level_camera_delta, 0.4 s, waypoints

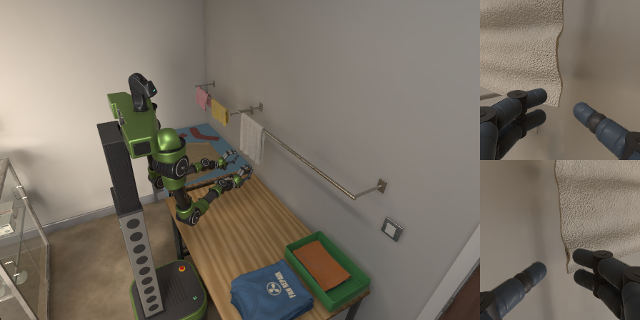R 93 1060 1550, 69 -47 55, -42 -88 -23, 26, tips 0 -22 146, 12 21 146, -12 21 146. L -6 1061 1732, 84 -47 28, 42 88 22, 26, tips 0 22 145, 12 -21 147, -12 -21 146. Base. Camera 1349, 1 54 84, 100 -3 0

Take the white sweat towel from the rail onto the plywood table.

R536462512507500487501t500500500i500500500m500500500 L547470520508499487501t500500500i500500500m500499500
